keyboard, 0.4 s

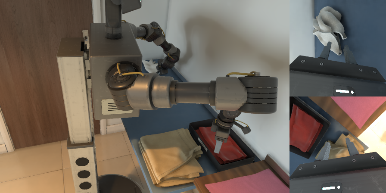R 351 732 739, 0 100 0, -36 0 -93, 50. L 152 877 1677, -26 68 68, 24 73 -64, 41. Base. Camera 924, 3 56 83, 100 -5 0

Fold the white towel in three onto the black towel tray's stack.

L> a2 f6 w8
